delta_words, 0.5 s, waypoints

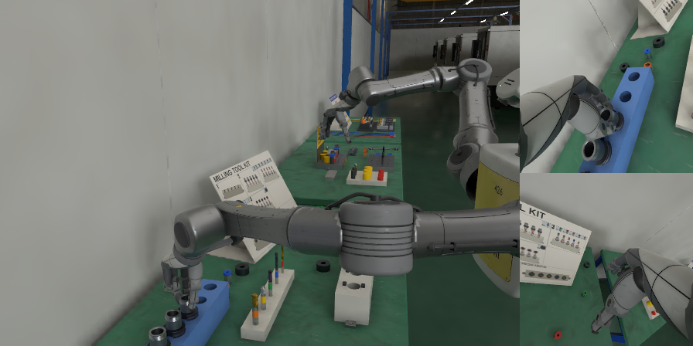R 260 297 1610, 1 100 0, -59 1 80, 104, tips 9 -10 133, 25 112 135, 7 113 135, -11 113 131. L -170 516 894, 0 100 0, 57 0 -82, 24, tips 15 -31 134, 26 -70 136, 7 -71 136, -11 -43 67. Base. Camera 627, -1 25 97, 100 2 0

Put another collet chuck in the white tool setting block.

R right 0 L up 60 tipaway 0 close 15t502479494i498510497m500511496r500499495 B500500500
